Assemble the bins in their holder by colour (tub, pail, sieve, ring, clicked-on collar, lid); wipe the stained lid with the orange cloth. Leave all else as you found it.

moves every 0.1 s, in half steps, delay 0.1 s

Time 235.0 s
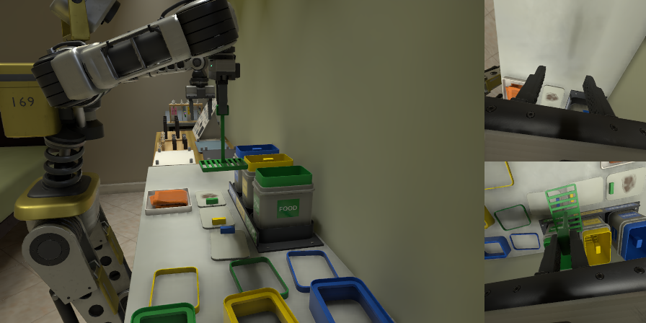C515 R490524471500600500476500597015e483481400 L456549593500600500598500521058e385502599

R602496489500504498500e503502510
R602504491500504498500
R595506492
R585508493498502498500
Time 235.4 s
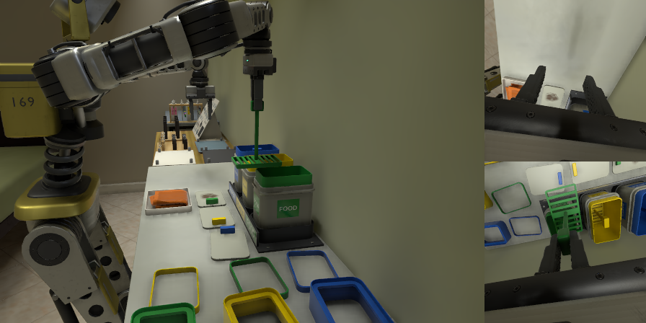C515 R509522468500600501479499598015e484481402 L456549593500600500598500521058e385502599

R563508497
R540508498
R518506500
hold
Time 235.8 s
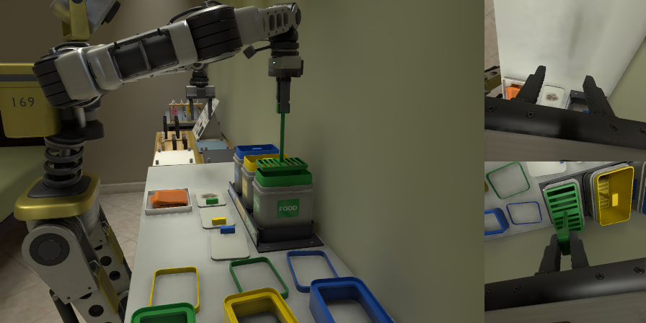C515 R524524467501600500479500598015e485483407 L456549593500600500598500521058e385502599

hold
hold
hold
R500506500
R500514500
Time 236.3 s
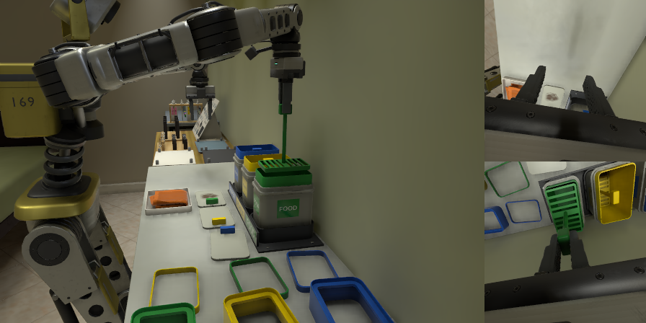C515 R524524467501600500479500598015e485483408 L456549593500600500598500521058e385502599

R500520500
R500524500
R500534500
R500546500
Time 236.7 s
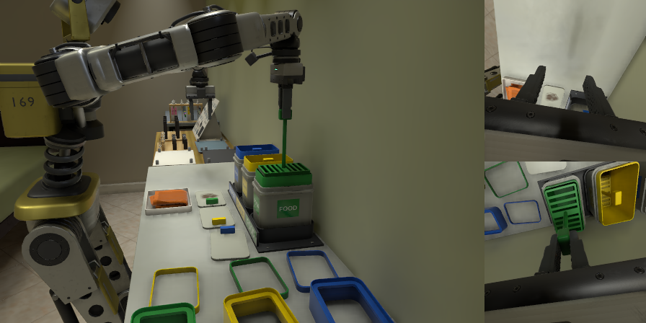C515 R524528467501600500480500598015e486485407 L456549593500600500598500521058e385502599

R500562500
R500576500
R500582500
R500582500
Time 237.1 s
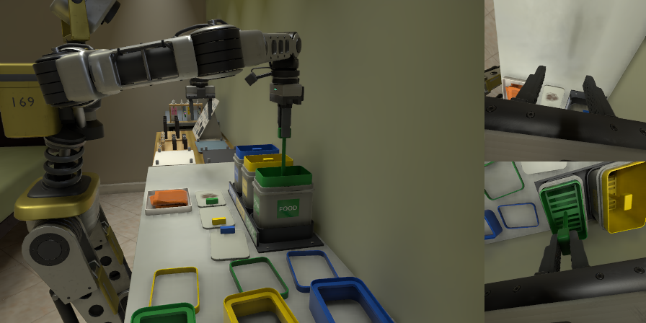C515 R524542467501600500480500598015e487491405 L456549593500600500598500521058e385502599

R500582500e502530498
R500578500
R500566500
R500550500
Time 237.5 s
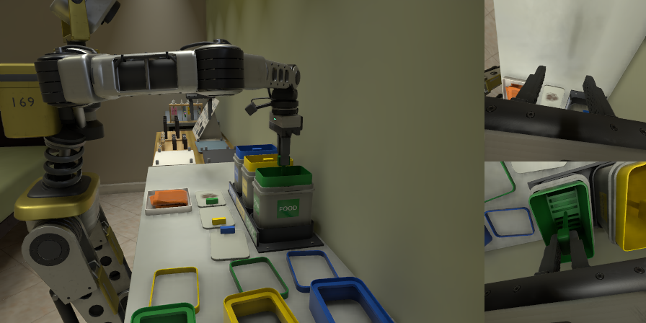C515 R524562467501600500480500598015e487500405 L456549593500600500598500521058e385502599

R500534500
R500522500
R500512500
R500504500
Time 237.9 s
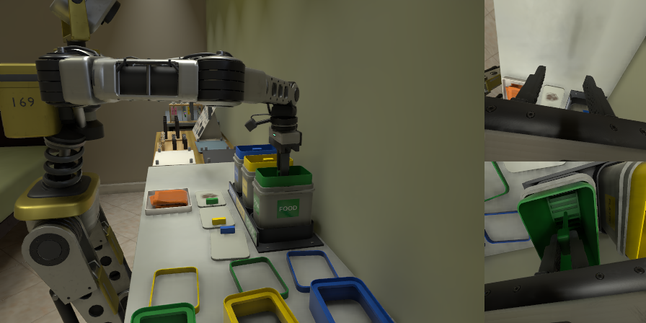C515 R524568467501600500480500598015e487503406 L456549593500600500598500521058e385502599

hold
hold
R500500500500500500527
hold
hold
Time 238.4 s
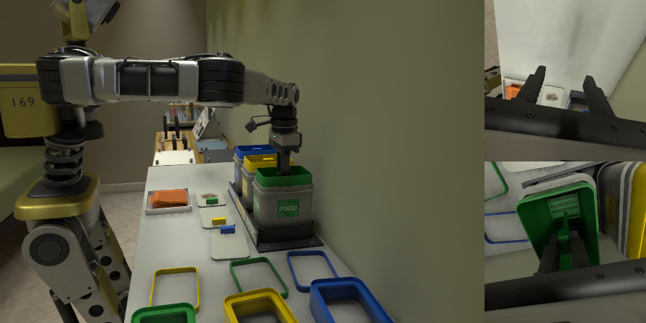C515 R524569467501600500480500598032e487503406 L456549593500600500598500521058e385502599

hold
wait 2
R500486500
R500470500500502500500
R498454496500512500500
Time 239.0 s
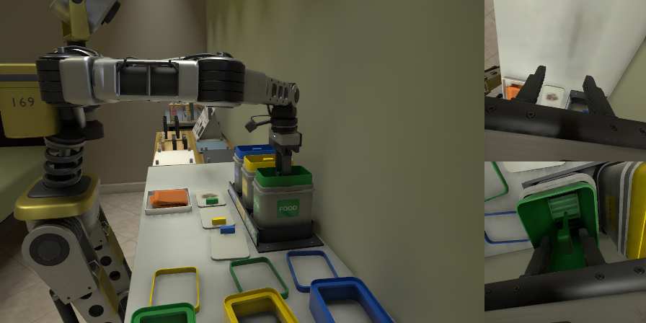C515 R524568467501600500480500598042e487503406 L456549593500600500598500521058e385502599

R495444487500520500500
R491448471500528500500
R485462454500534500500
R480478444502536502500
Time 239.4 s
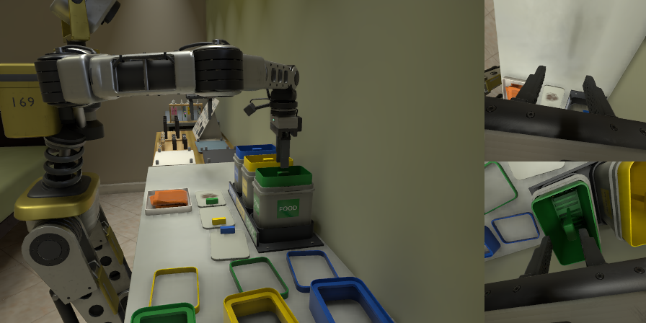C515 R523557464501600500494500600042e486497402 L456549593500600500598500521058e385502599

R478490439502536502500
R478502437500534500500
R478510437498534500540
R480520442500536500540
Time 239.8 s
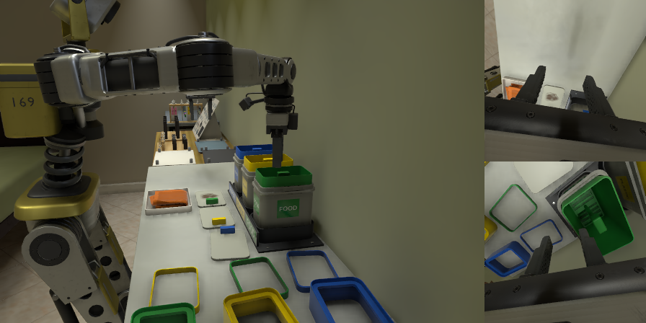C515 R518554449501600500524500597047e481497385 L456549593500600500598500521058e385502599

R482530444500536502540
R484538446500536502528
R483542450500534500500
R485546454500534500500e474510461
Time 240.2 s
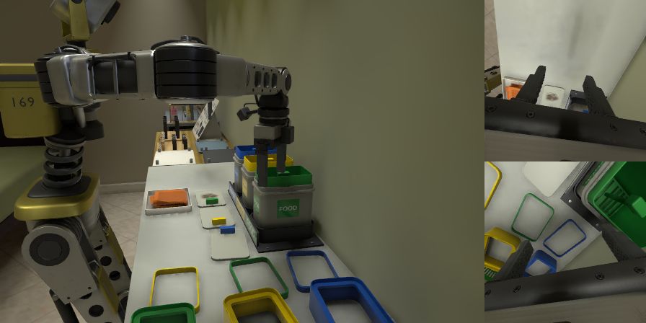C515 R514560438500600500547500588110e476499377 L456549593500600500598500521058e385502599

R486548456500536500500
R486550458500536500500
R486552458500536500500
R488552461500536500500
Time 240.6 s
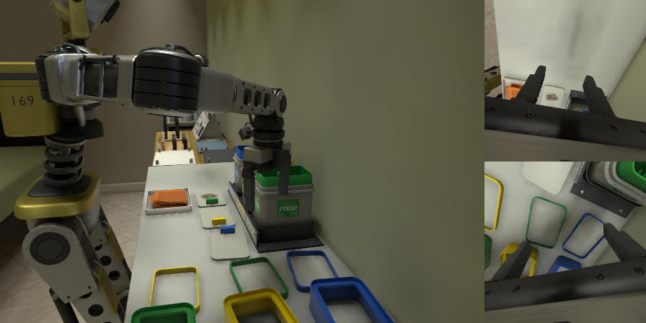C515 R510572427501600500572499570110e470503368 L456549593500600500598500521058e385502599

R490552461500534500500
R488552461500534500500
R488552461500536500500
R490550465500534500500
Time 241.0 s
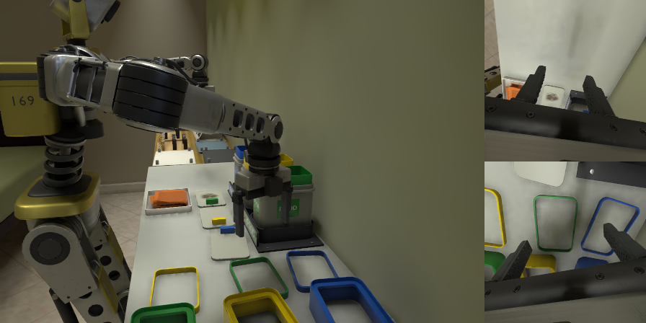C515 R508582419501600500586500551110e466506364 L456549593500600500598500521058e385502599

R491546469500530500500
R492534477500522500500
R495520485500512500500
R499510494500506500500
